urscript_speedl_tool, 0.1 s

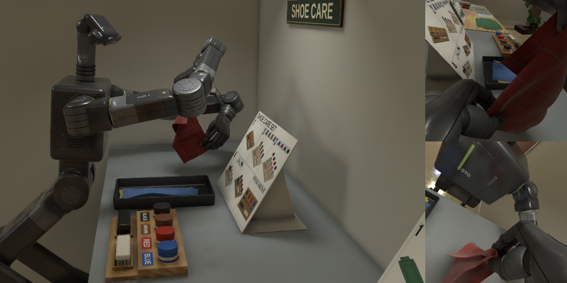R -100 319 1789, 1 99 17, -99 -2 17, 0, tips 14 39 124, 21 54 126, 4 55 126, -12 49 122, -28 50 109. L -35 484 1823, -69 71 -14, -24 -4 97, 0, tips 17 -44 122, 21 -58 126, 4 -57 126, -13 -51 122, -28 -53 110. Base. Camera 602, 0 25 97, 100 0 0

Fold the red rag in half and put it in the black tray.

speedl(in_tool([0.000, 0.000, 0.000, 0.00, 0.00, 0.00]), a=5) # right
rq_move(255) # right
set_thumb([0.000, 0.000, 0.000]) # right
set_index([0.000, 0.000, 0.000]) # right
set_middle([0.000, 0.000, 0.000]) # right
set_ring([0.000, 0.000, 0.000]) # right
set_little([0.000, 0.000, 0.000]) # right
speedl(in_tool([0.000, 0.000, 0.000, 0.00, 0.00, 0.00]), a=5) # left
rq_move(255) # left
set_thumb([-0.004, 0.016, 0.006]) # left
set_index([0.003, -0.010, 0.000]) # left
set_middle([0.000, 0.000, 0.000]) # left
set_ring([0.000, 0.000, 0.000]) # left
set_little([0.000, 0.000, 0.000]) # left
set_base([0.000, 0.000, 0.00])
